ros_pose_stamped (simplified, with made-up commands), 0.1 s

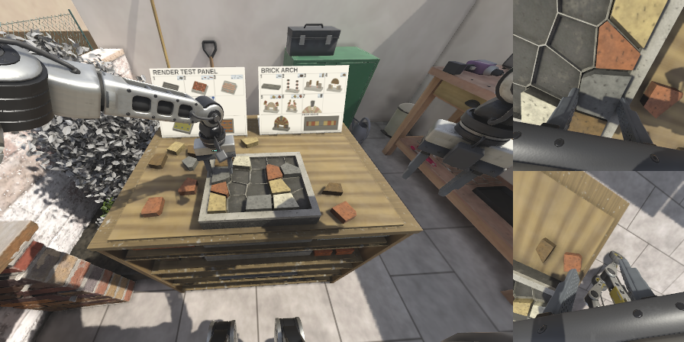R 345 -384 208, 0 0 -100, -72 -70 1, 58. L 511 101 83, 0 0 -100, -14 99 0, 54. Base. Head -2 47. Camera 120 -3 497, 68 -3 -73, -4 -100 0
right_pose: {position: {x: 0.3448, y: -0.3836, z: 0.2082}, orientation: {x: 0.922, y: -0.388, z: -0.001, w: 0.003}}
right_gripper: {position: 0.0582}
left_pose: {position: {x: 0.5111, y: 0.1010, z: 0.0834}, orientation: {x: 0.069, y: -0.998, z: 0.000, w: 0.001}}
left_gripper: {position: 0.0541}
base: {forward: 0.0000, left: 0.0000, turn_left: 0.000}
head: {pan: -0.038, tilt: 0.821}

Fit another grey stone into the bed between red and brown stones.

right_pose: {position: {x: 0.3447, y: -0.3836, z: 0.2082}, orientation: {x: 0.922, y: -0.388, z: -0.001, w: 0.003}}
left_pose: {position: {x: 0.5111, y: 0.1010, z: 0.0811}, orientation: {x: 0.069, y: -0.998, z: 0.000, w: 0.001}}
left_gripper: {position: 0.0441}
